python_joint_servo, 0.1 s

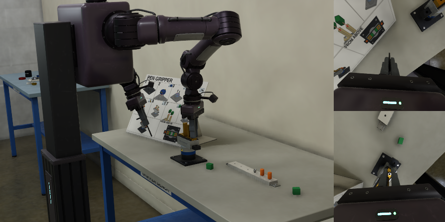R joints 90 22 -117 108 -64 -8 47, 380 -65 114, 0 0 -100, -80 -60 0, 9. L joints 79 84 -120 133 -36 -25 -100, 321 235 110, 25 -23 -94, -65 -76 1, 5. Torso joints 830. Base. Camera -551 -1636 621, 45 86 -22, 88 -47 -5
right.servo_j([1.578, 0.388, -2.039, 1.883, -1.123, -0.138, 0.825])
right.gripper.move(0.009)
left.servo_j([1.379, 1.473, -2.097, 2.319, -0.622, -0.441, -1.746])
left.gripper.move(0.005)
torso.move(0.830)
base.move(0.000, 0.000, 0.000)

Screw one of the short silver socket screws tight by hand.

right.servo_j([1.560, 0.397, -2.021, 1.883, -1.140, -0.150, 0.936])
right.gripper.move(0.000)
left.gripper.move(0.000)
